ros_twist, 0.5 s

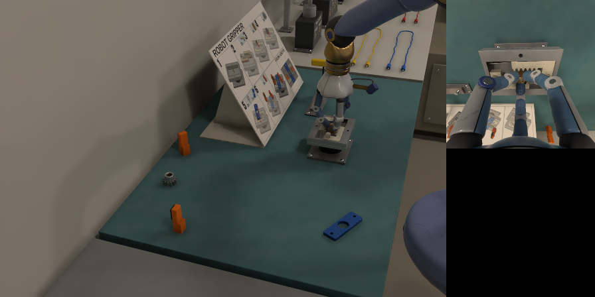R 490 -125 83, 1 0 -100, 33 94 0, 8, tips 0 -11 146, 11 6 146, -11 6 146. Camera 23 1076 817, 47 -70 -54, -84 -54 -4

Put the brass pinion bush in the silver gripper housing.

twist: {linear: {x: 0.000, y: 0.000, z: -0.001}, angular: {x: 0.00, y: 0.00, z: 0.00}}
gripper: {position: 0.020}
thumb: {thumb_x: 0.000, thumb_y: -0.034, thumb_z: 0.012}
index: {index_x: 0.038, index_y: 0.020, index_z: 0.015}
middle: {middle_x: -0.039, middle_y: 0.021, middle_z: 0.014}
